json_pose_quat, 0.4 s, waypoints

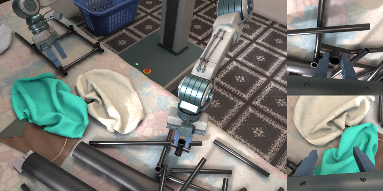R 672 41 161, -7 47 -88, 64 70 33, 72. L 592 581 102, 18 11 -98, -52 85 0, 23. Camera 914 726 744, -45 -44 -78, -70 71 0
{"right": {"position": [0.672, 0.041, 0.161], "rotation": [0.113, -0.323, -0.914, -0.220], "gripper": 0.072}, "left": {"position": [0.592, 0.581, 0.102], "rotation": [0.100, -0.268, 0.958, 0.029], "gripper": 0.023}}

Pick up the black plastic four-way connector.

{"right": {"position": [0.659, 0.086, 0.172], "rotation": [0.225, -0.418, -0.798, -0.371]}, "left": {"position": [0.617, 0.451, 0.168], "rotation": [0.101, -0.183, 0.978, 0.021], "gripper": 0.000}}
